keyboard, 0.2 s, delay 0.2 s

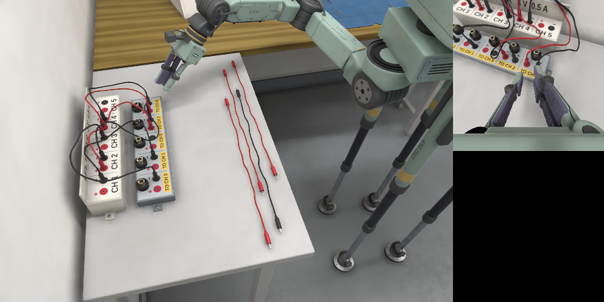R -179 669 774, -58 73 -36, -53 0 85, 20. Base. Camera 772, 0 79 61, 100 0 0

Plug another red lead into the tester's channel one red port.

> d28 r2 i4 q9 l3
